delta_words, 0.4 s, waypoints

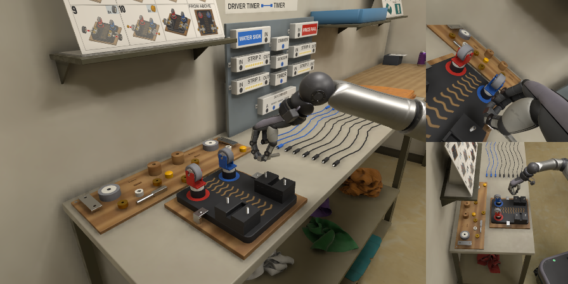R 104 317 625, -16 98 -14, -71 -1 70, 7, tips 12 30 104, 20 50 105, 5 50 105, -8 36 47. Base. Camera 426, -2 40 92, 100 5 0

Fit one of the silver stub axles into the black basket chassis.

R right 22 down 23 near 41 tipnear 1 tipleft 1 close 7t502521492i498489496m499489495r500500500 B500500500
